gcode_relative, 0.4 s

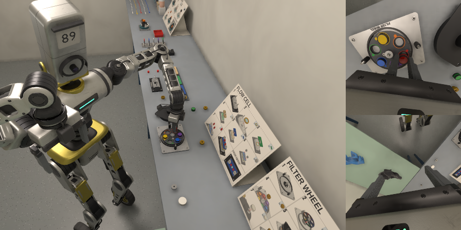R 327 -236 1313, 0 0 -100, 0 100 0, 110. L 308 352 899, 0 0 -100, -25 97 0, 24. Base. Camera 769 -427 1833, -38 62 -68, 84 55 3

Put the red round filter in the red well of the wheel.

T2 G91 G1 X-0.2 Y0.1 Z-14.3 A0.0 B0.0 C0.0 S0.0
